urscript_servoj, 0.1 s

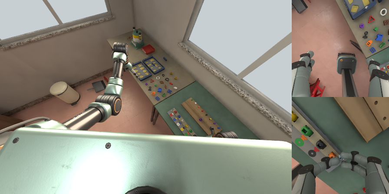R joints -43 45 103 38 -57 104, 190 -434 47, 0 0 -100, -5 -100 0, 0, tips 0 -9 129, 12 8 131, -12 8 130. L joints 38 -9 70 -8 -108 93, 598 165 262, 0 0 -100, 0 -100 0, 126, tips 0 75 145, 12 -74 147, -12 -74 147. Torso joints 890. Base. Camera 117 2 853, 47 2 -88, 5 -100 0
servoj([-0.7518, 0.7848, 1.8051, 0.6583, -0.9923, 1.8220]) # right
rq_move(254) # right
set_thumb([0.000, -0.009, 0.129]) # right
set_index([0.012, 0.008, 0.131]) # right
set_middle([-0.012, 0.008, 0.130]) # right
servoj([0.6616, -0.1580, 1.2173, -0.1311, -1.8832, 1.6283]) # left
rq_move(0) # left
set_thumb([0.000, 0.075, 0.145]) # left
set_index([0.012, -0.074, 0.147]) # left
set_middle([-0.012, -0.074, 0.147]) # left
set_torso([0.890])
set_base([0.000, 0.000, 0.0000])

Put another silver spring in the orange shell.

servoj([-0.7709, 0.7307, 1.8375, 0.6008, -1.0096, 1.8313]) # right
rq_move(255) # right
servoj([0.6626, -0.1589, 1.2150, -0.1316, -1.8819, 1.6288]) # left
set_base([0.000, 0.000, -0.0002])
